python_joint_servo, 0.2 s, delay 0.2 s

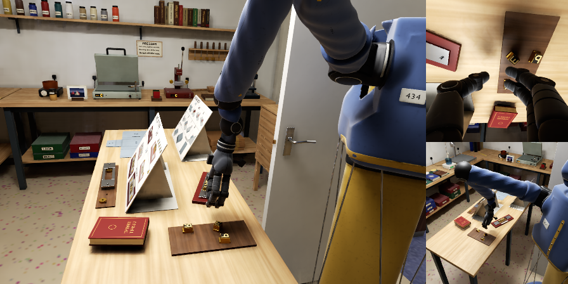R joints 115 13 128 137 44 -23 96, 386 -594 99, 17 -13 -98, 80 60 5, 32, tips 0 -27 177, 15 26 178, -15 27 178. Torso joints 819. Base. Camera 1184 -284 624, -87 -35 -35, -39 92 6
arm.servo_j([2.006, 0.230, 2.232, 2.393, 0.765, -0.402, 1.677])
arm.gripper.move(0.032)
arm.move_thumb(0.000, -0.027, 0.177)
arm.move_index(0.015, 0.026, 0.178)
arm.move_middle(-0.015, 0.027, 0.178)
torso.move(0.819)
base.move(0.000, 0.000, 0.000)

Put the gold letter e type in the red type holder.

arm.servo_j([1.984, 0.155, 2.308, 2.306, 0.728, -0.185, 2.103])
arm.gripper.move(0.031)
arm.move_index(0.015, 0.026, 0.177)
base.move(0.000, 0.000, -0.001)
